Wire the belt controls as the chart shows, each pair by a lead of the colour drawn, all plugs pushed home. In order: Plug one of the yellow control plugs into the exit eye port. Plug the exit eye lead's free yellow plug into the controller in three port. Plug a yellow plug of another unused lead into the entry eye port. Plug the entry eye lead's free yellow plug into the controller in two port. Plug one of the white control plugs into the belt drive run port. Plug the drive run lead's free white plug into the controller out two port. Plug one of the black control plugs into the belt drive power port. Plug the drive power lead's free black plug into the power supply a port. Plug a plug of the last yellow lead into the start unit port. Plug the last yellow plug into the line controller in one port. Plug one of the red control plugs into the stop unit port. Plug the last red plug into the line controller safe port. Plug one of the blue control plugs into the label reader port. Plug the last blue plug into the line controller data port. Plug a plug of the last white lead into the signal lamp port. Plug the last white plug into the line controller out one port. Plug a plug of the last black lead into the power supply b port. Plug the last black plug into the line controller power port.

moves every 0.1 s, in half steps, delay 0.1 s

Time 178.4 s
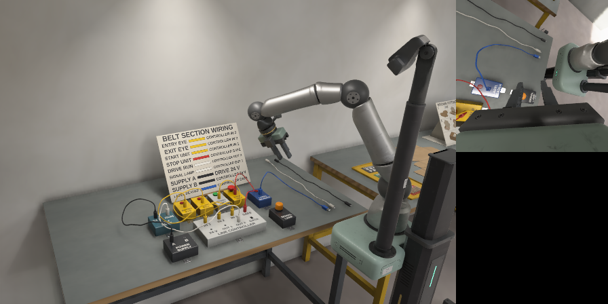C523 R568656612555584496572451452036e615577582

R582512491439468507500
R580516495441470510500
R576522500442472511500
R572526505444472515500
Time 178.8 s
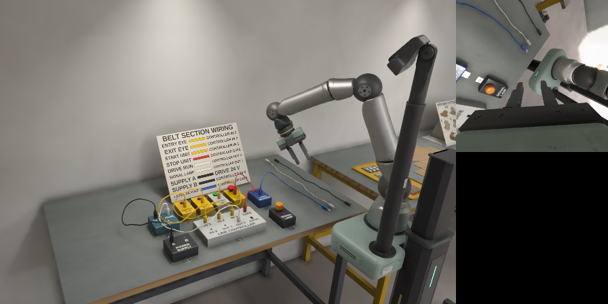C523 R585660611553580471583444496036e625574586

R570530512447474518500
R568534516449476521500
R561546521451476525500
R557556526452478526500
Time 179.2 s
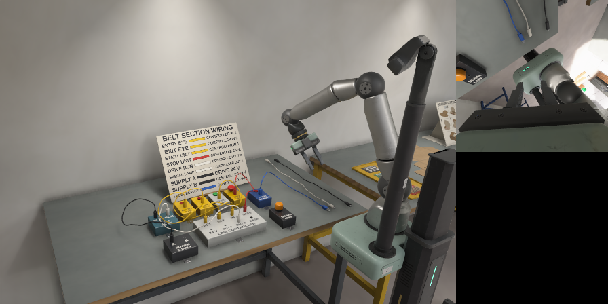C523 R600668614548573450588464532036e628574593

R548570530454480528500
R537586532456480531500
R524594524466486524500
R511596512482492513500
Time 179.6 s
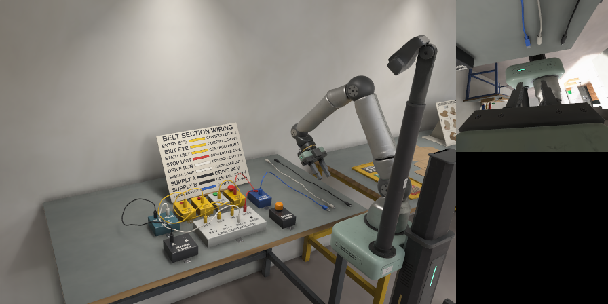C523 R609686620541562434587496550036e623583610

R502582503495496506500
R501560502
R501538502
R498520501
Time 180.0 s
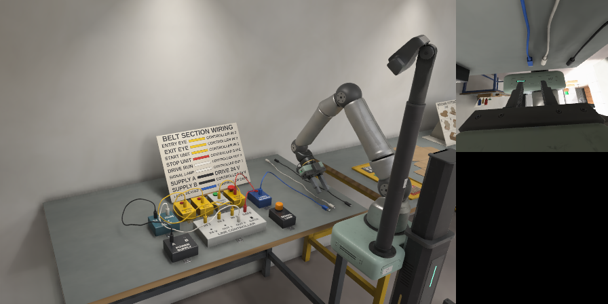C523 R609700621541562433586500551036e618591618

R499508498500500500500
hold
R500500500
hold
hold
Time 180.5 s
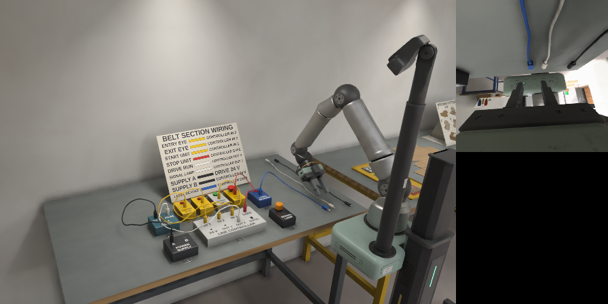C523 R609701621541562432586500551036e617592618

R506514488500498500490
R514530478
R513538476500498500500
R511540480501496502500
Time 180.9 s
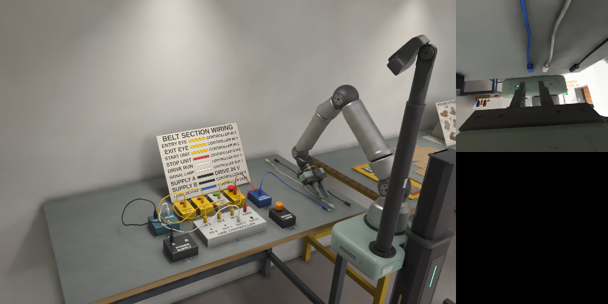C523 R611707617542562433585500553026e616593620

R506540488
R502534496
R500526500
R500516500
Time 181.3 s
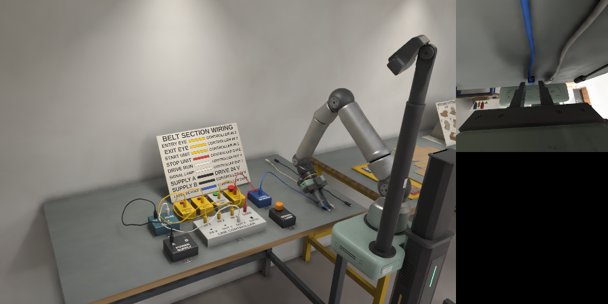C523 R612714615542562434584500554026e613597622

hold
hold
hold
R500500500500500500474
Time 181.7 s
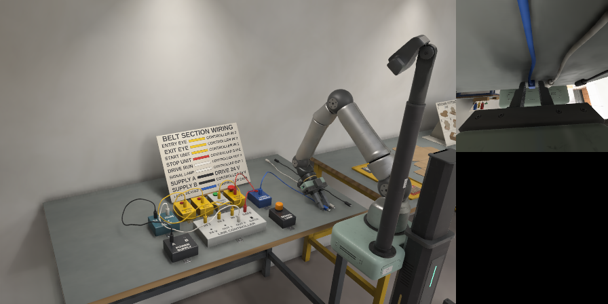C523 R612715615542562434584500554026e613598623

hold
hold
hold
R500490500
R500474500
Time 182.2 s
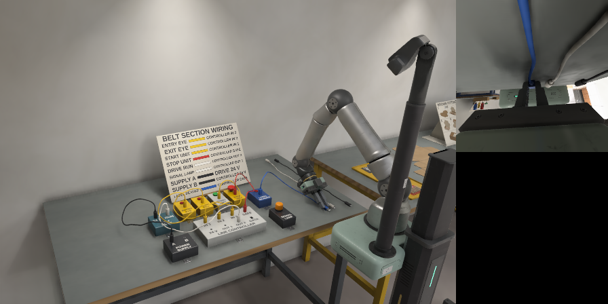C523 R612715615542562434584500554013e613597622

R500446500
R500412500
R502390499
R502380499
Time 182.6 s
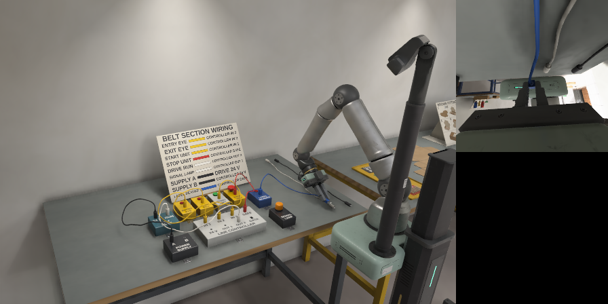C523 R612700615542563434584500554013e621586613

R497380500
R493380497500502497500
R478392489510504493500
R455410478524506486500
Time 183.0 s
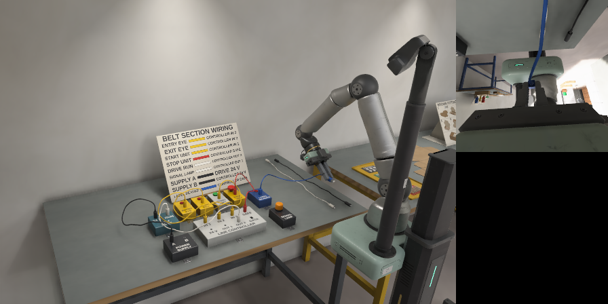C523 R611674615542563435585498553013e631575599

R434430468535510480500
R424450465541514478500
R424466465545516481500
R425476467547516484500
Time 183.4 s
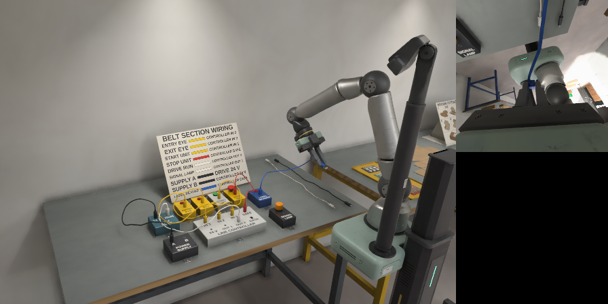C523 R597660608547573451587472541013e631572588

R428480467548518485500
R429484469548520488500
R431490468549520490500
R431492468551522493500
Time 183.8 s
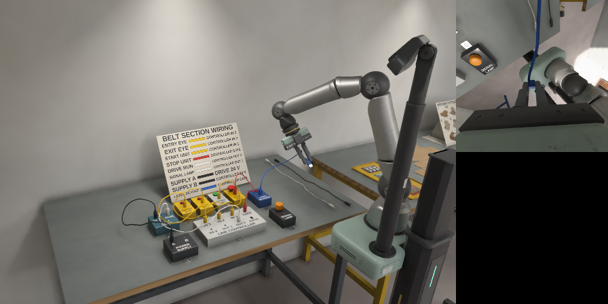C523 R581655601550582473586452514013e627572582

R429494469551522496500
R429496469552522498500
R427500469554524501500
R423500466555524505500
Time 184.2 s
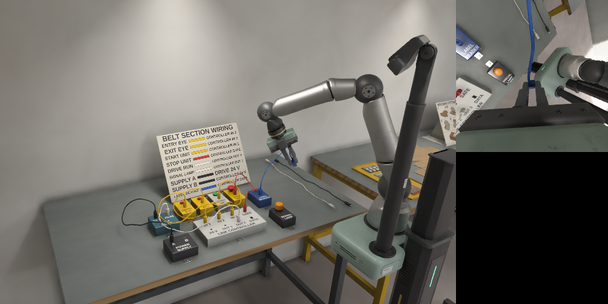C523 R565654594551586499584450479013e618575577

R420504466556524510500
R415510462555524513500
R409516461553524516500
R405526459551522518500
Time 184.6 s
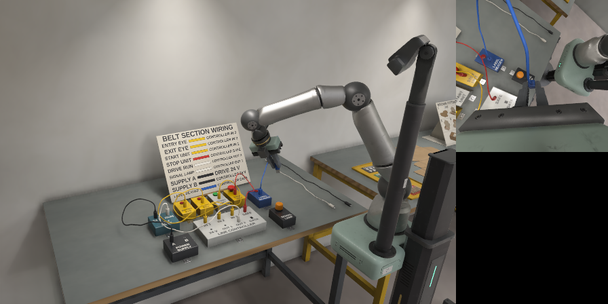C523 R546656586547584527580473447013e604583569

R416550464543518516500
R437580473531512513500
R462600488519506509500
R485610496
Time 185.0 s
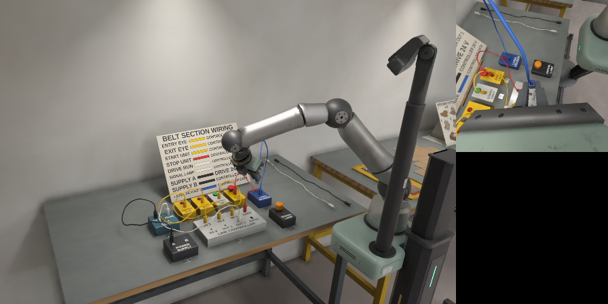C523 R530669579542578545574499433013e589596560

R498602501
R501584502
R500564500
R500546500
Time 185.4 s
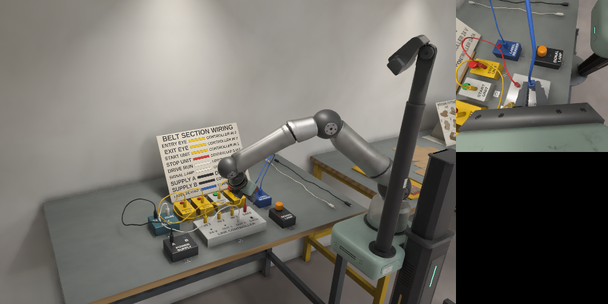C523 R529690579542578546574500433013e583602559

R500530500
R500518500
R500510500
hold
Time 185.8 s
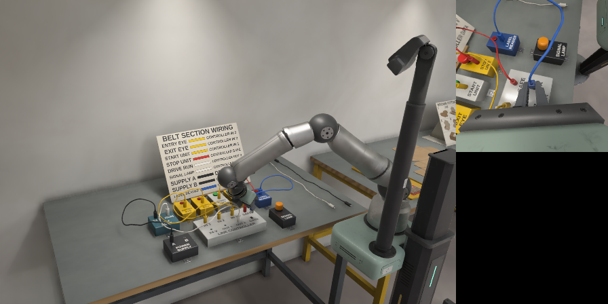C523 R529696579542578546574500433013e582604559

hold
hold
hold
hold
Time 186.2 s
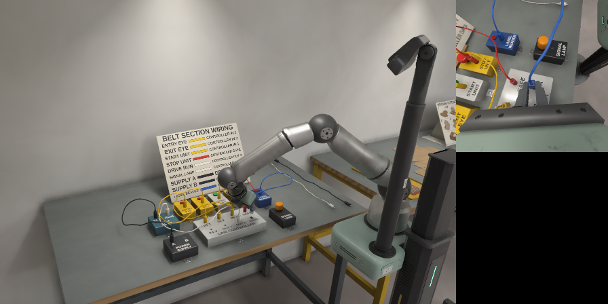C523 R529696579542578546574500433013e582604559

hold
hold
hold
hold
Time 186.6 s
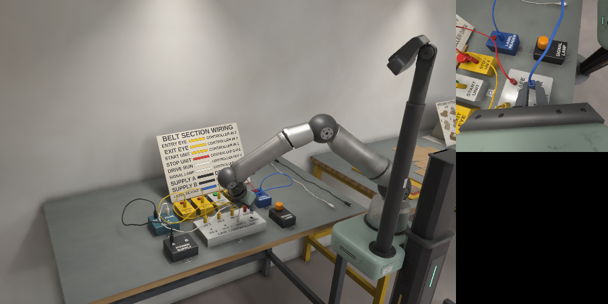C523 R529696579542578546574500433013e582604559

hold
R501504502500512500500
R501506502498524501500
R500506500498528501500
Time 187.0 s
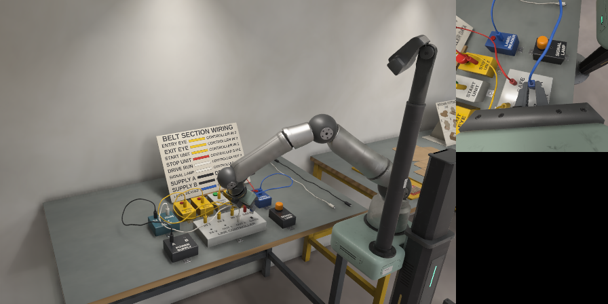C523 R529697579544578543569500428013e581606560

R500506500498528501500
R501508502500526503500
R501508502501524502500
R500510500500516500500e490514514
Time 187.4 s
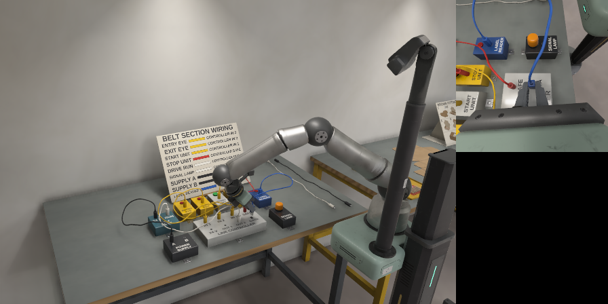C523 R529698579551579533553501415013e578609562

R498516501
R501516502
R500514497
R500514500
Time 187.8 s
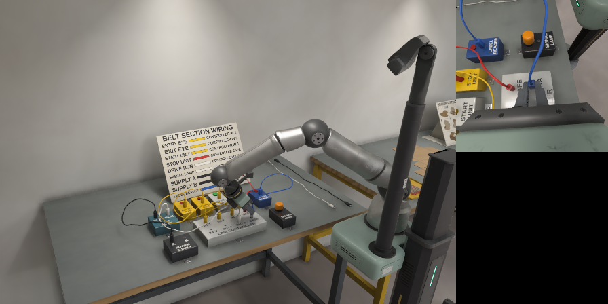C523 R529701579553579530549501413013e577611563

R500516500
R500522500
R500526500
R500522500
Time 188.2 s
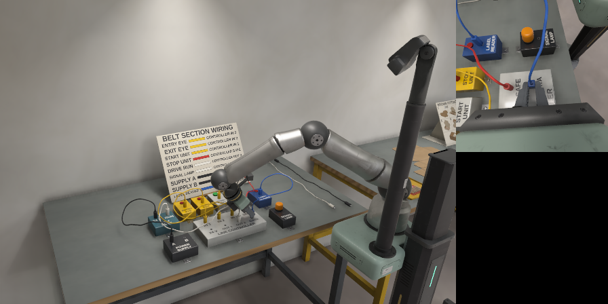C523 R529704579553579531549501413013e576613563

hold
R500508500
R500502500
hold
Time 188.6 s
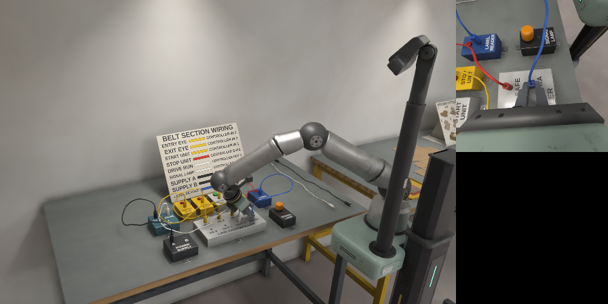C523 R529704579553579531549501413013e576613563

hold
hold
R500502500498500501523
hold
hold
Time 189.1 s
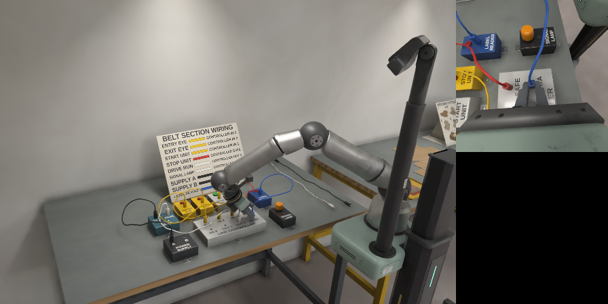C523 R529705579553579530549500413030e576612563

hold
R496492498
R491482494
R483464490
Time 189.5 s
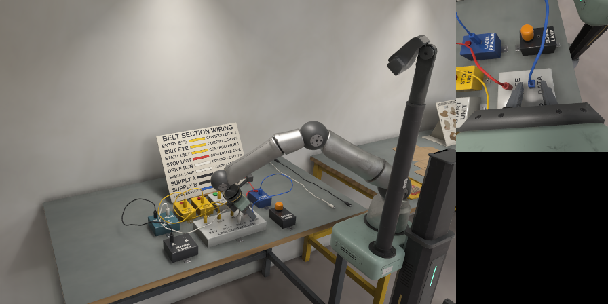C523 R528703579553580530549500413036e576612563

R476442487
R479422488
R488410494
R496398498
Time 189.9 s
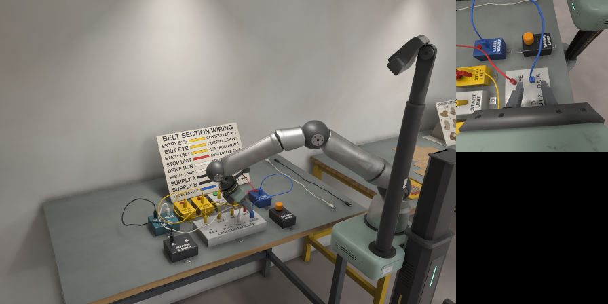C523 R524689576552580530549500413036e578609562

R499384498
R504388519500500503500
R513408557497502507500
R522434590492504513500
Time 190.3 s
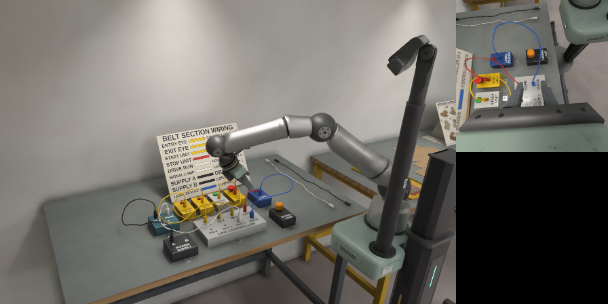C523 R524665579551581529549501413036e585600565

R526462606487506524500
R527482615485510530500
R527492618483512534500e569446567
R526498616483514539500
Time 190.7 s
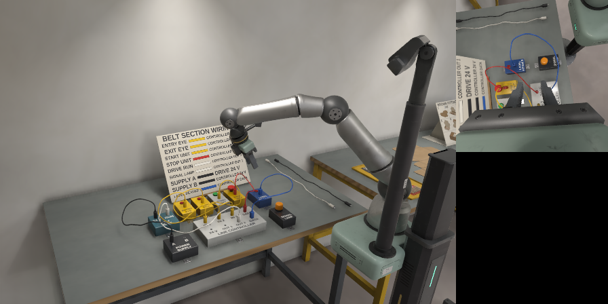C523 R530658603536592518543501410036e599587578

R527500615484516540500
R527504615486518542500
R526508616484522543500
R527510618487526544500
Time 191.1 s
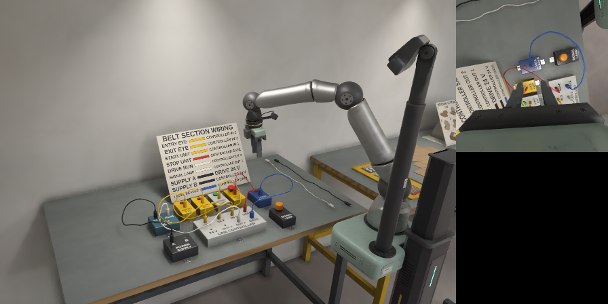C523 R536658629507600503531501405036e613580589

R525512619489530544500
R527514618494534543500
R529516621498538543500
R529520621500540542500
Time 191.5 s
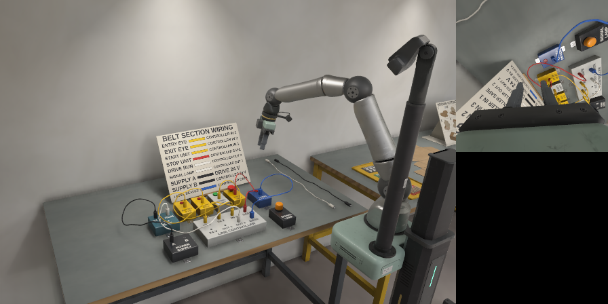C523 R542661656473596499506500400036e622578599

R527524623502544538500
R529528624505548535500
R529530624509548533500
R529536624511550526500
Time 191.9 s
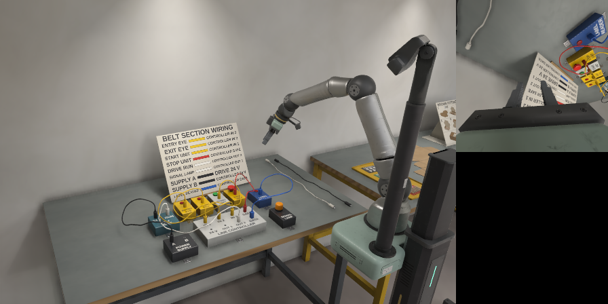C523 R548666684449585515471500404036e627581609

R527540623511554522500
R528546620511554519500
R527552618513552515500
R524562610511550512500
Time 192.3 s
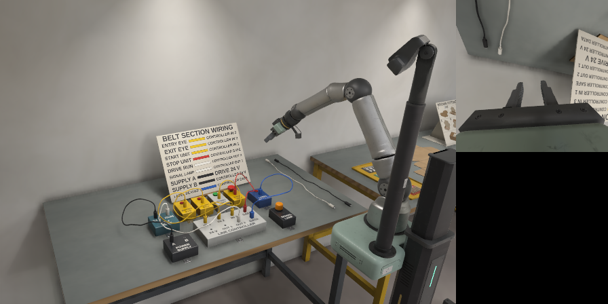C523 R556676711448574543436500423036e625588620

R521576603509546509500
R517582586509540506500
R511586561507532503500
R504576534504520502500
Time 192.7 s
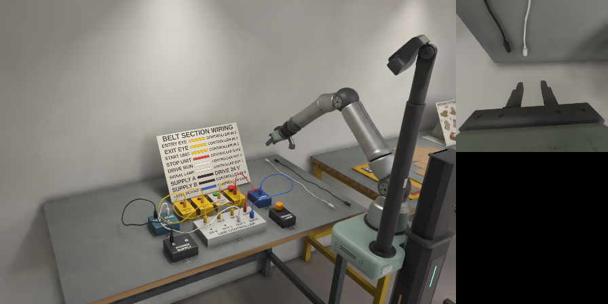C523 R561692732462568563414500448036e617602631

R496560515
R496538505
R496520501
R496510498
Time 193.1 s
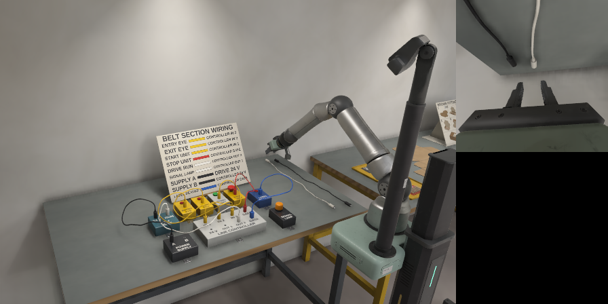C523 R562703736466567566411500454036e619608637

hold
R499502498500500500500
hold
hold
R494518502505500504490
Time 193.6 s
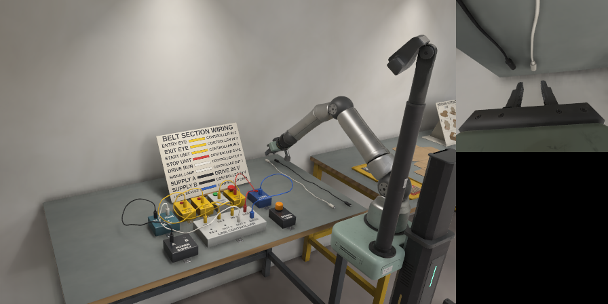C523 R561704736466567566411500454036e619608637

R490532502509500506500e544530542
R493538505508502504500e533534536
R490538497507500503500e522534531
R497532500504500502500
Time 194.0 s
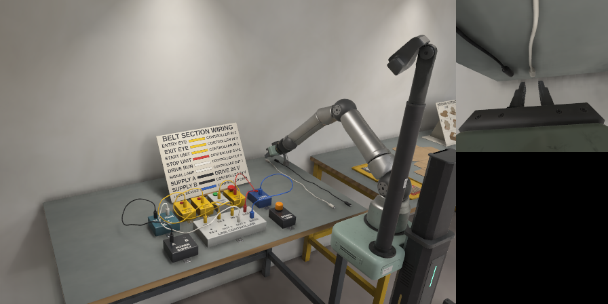C523 R559711736464563569411500454026e626615645

R500524500
R500512500
hold
hold
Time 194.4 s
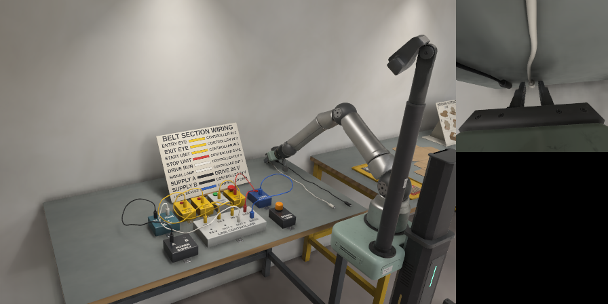C523 R559715736464561570411500454026e627618647

hold
R500500500500500500474
hold
hold
hold
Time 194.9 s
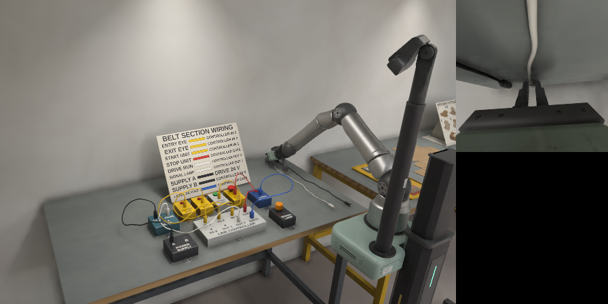C523 R559715736464561570411500454013e627618647

R500498500
R500482497
R500462493500498500500
R504434478495488496500
R506412459488476494500
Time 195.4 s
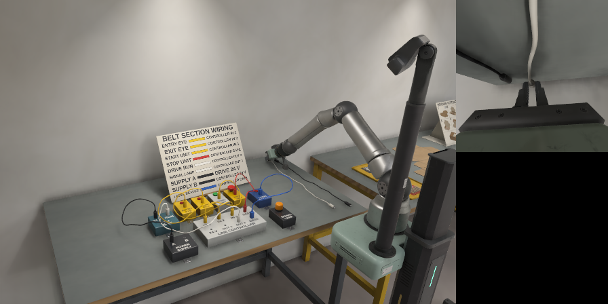C523 R560709735463562569412500452013e628611643

R510408437483466490500
R511418421481456484500
R509430413479450481500
R510440407478446476500
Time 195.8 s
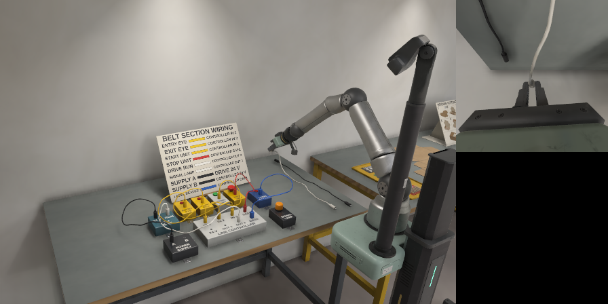C523 R561690720452573549429501429013e630593628

R509450405482444474500e508460455
R509456405483444473500
R510462410487442470500
R508466411490442468500
